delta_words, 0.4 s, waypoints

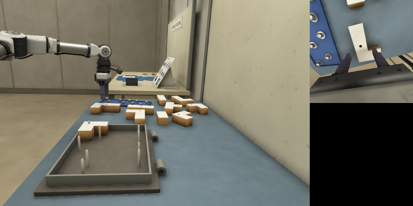R -252 232 1017, 0 100 0, -1 0 -100, 63. Base. Camera 316, 1 25 97, 100 -3 0

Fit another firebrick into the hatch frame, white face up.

R right 2 down 35 near 1 B500500500
